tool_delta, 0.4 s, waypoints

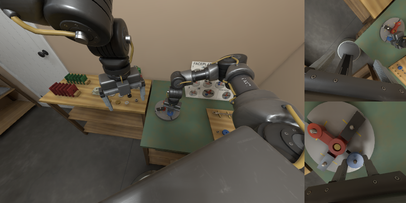R 134 620 428, 0 100 0, 92 0 -40, 44. L -93 286 246, 0 100 0, 92 0 40, 110. Base. Camera 674, 0 76 65, 100 0 0

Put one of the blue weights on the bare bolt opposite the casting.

R499500510500500500490 L500500500 B500500500
